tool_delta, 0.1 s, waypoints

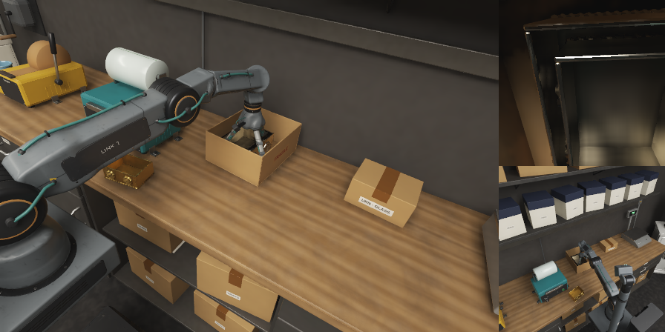R 62 598 893, 4 100 0, -40 2 92, 142, tips 0 -101 134, 81 47 142, -81 47 142. Camera 1557, 6 61 79, 100 -10 0

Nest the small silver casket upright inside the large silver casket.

R500502515499500500500t500512509i493493502m507493502
